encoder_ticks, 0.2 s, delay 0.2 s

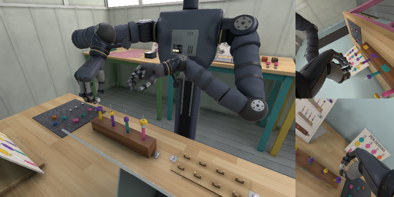R joints 83 51 -78 118 -125 84 -112, 538 -181 166, 0 0 -100, 100 -3 0, 18, tips 15 29 124, 23 62 125, 7 62 126, -10 41 57, -22 41 52. L joints 42 18 -78 135 -12 -68 -26, 408 -98 169, 96 -11 -26, 12 99 0, 28, tips 15 -25 124, 24 -69 126, 6 -68 125, -10 -40 66, -21 -39 60. Torso joints 707. Base. Camera 885 204 407, -79 -41 -46, -45 89 -3
2991,2623,1158,3390,621,3001,777,18,15,29,124,23,62,125,7,62,126,-10,41,57,-22,41,52,2521,2251,1162,3588,1910,1270,1750,28,15,-25,124,24,-69,126,6,-68,125,-10,-40,66,-21,-39,60,707,0,0,2048

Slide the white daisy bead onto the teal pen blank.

3001,2450,1137,3371,582,3124,943,4,16,39,121,23,57,124,6,56,123,-10,41,57,-22,42,51,2521,2250,1162,3587,1910,1270,1750,28,15,-25,124,24,-69,126,6,-68,125,-10,-40,66,-21,-39,60,707,0,0,2048
